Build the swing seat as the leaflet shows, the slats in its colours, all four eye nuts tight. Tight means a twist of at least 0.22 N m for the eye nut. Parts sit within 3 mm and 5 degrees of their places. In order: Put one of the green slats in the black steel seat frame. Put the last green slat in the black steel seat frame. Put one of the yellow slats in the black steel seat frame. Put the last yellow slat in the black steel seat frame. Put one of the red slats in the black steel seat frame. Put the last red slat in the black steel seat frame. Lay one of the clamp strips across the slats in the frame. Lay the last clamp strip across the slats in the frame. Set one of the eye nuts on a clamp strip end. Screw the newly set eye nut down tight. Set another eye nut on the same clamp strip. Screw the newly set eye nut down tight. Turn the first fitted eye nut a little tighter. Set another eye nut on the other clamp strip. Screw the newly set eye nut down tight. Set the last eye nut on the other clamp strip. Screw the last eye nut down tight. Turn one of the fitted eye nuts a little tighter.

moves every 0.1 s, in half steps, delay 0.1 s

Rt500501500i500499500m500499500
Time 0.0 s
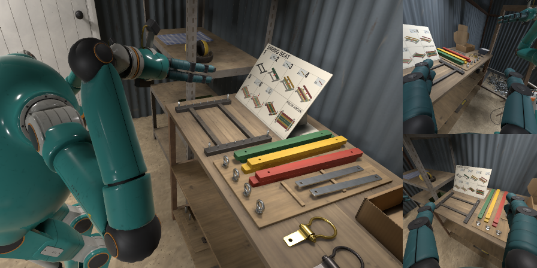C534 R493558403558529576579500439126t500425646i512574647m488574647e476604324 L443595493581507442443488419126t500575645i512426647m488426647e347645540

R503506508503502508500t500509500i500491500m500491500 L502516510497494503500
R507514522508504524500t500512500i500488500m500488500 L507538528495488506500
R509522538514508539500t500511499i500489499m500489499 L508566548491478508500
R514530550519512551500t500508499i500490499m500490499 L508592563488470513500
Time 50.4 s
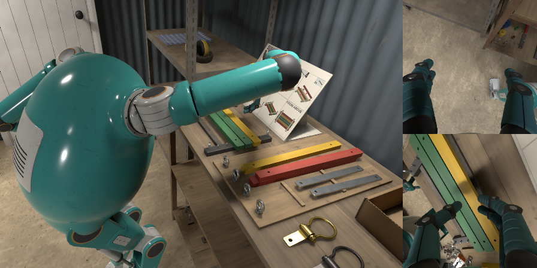C534 R547632497465591525589540479029t500476645i512522646m488522647e557563410 L395717528538587532565500424126t500575645i512426647m488426647e330631459

R525496460514576505500e495478397
R525494460514576505500e489480404
R525494463514574505500e484480416
R525498463514574505500e480480426
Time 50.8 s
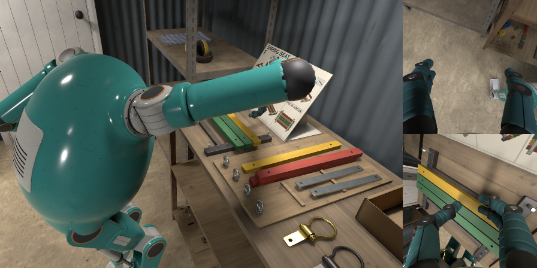C534 R553631489484586549563547439029t500476645i512523646m488522647e555558389 L395717528538587532565500424126t500575645i512426647m488426647e330631459

R522496466514568505500
R518498471512562505500
R518498473510560504500
R518498473510558504500e495516463
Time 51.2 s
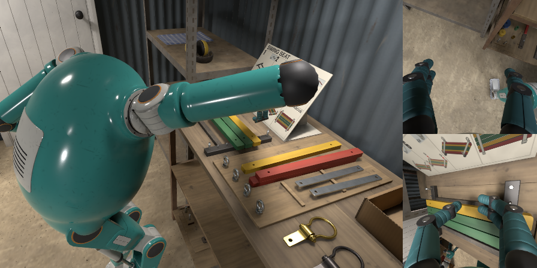C534 R558630482508580559527555421029t500476645i512523646m488522647e551556378 L395717528538587532565500424126t500575645i512426647m488426647e330631458

R520498472512560505500e501534463
R525498469513566503500e501532474
R524496467514574505500
R524494467512576511500
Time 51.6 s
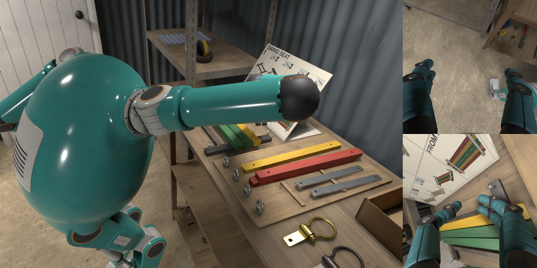C534 R563630476534576556487563423029t500476645i512523646m488522647e551562372 L395717528538587532565500424126t500575645i512426647m488426647e330631458

R526496467508576515500
R529498467507576519500
R528500466507576519500e507490528
R526500467505574518500e507488531
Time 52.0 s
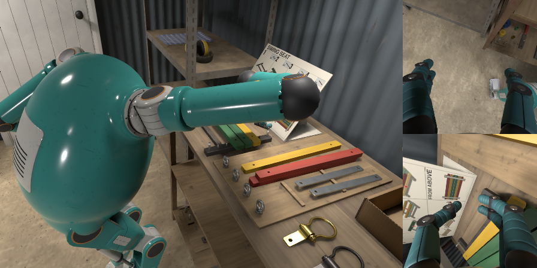C534 R570629468550579535440561448029t500476645i512523646m488522647e552561376 L395717528538587532565500424126t500575645i512426647m488426647e330631458

R528500469505574518500e507490531
R529500467505574521500e506494529
R529500467505574521500e504492525
R528500466507574519500e503492524
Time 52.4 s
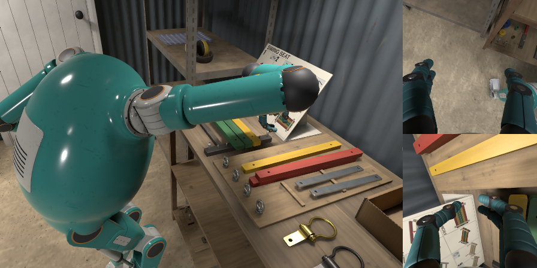C534 R576629460550586509414551492029t500476645i512523646m488522647e554559382 L395717528538587532565500424126t500575645i512426647m488426647e330631458

R531500466505576518500
R532502464504574520500
R531502466505574521500
R531500466507574519500
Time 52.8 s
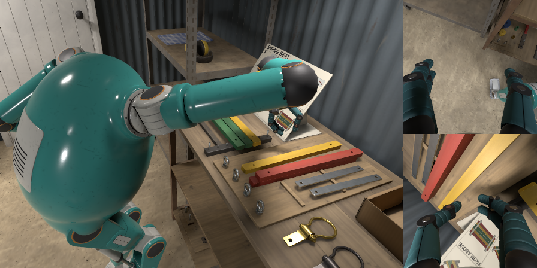C534 R583630452536593487418537544029t500476645i512523646m488522647e555560386 L395717528538587532565500424126t500575645i512426647m488426647e330631458

R532502464505572518500
R528508469504568517500
R521514476504558514500e503506511
R513530485502546507500e503506511
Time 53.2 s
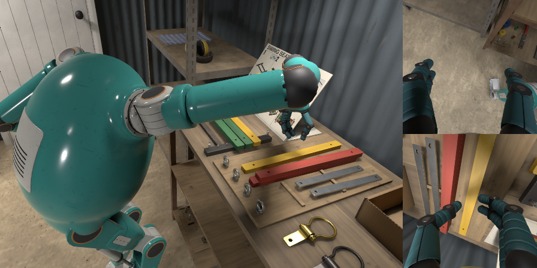C534 R588631445514596478446526580029t500476645i512523646m488522647e556561388 L395717528538587532565500424126t500575645i512426647m488426647e330631458

R507540493501534501500
R503532497500520500500
hold
R500502500
